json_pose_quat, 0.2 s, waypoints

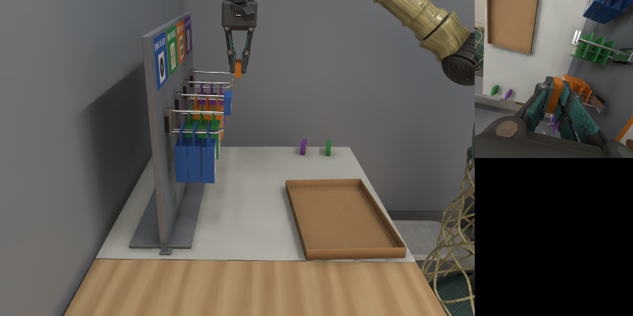R 810 -397 324, 2 -3 -100, 80 -60 3, 13. Camera 1418 490 522, -52 -76 -38, -83 56 -1
{"arm": {"position": [0.810, -0.397, 0.324], "rotation": [0.015, 0.893, 0.450, 0.002], "gripper": 0.013}}

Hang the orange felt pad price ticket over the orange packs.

{"arm": {"position": [0.809, -0.408, 0.324], "rotation": [0.006, 0.892, 0.451, 0.021], "gripper": 0.008}}
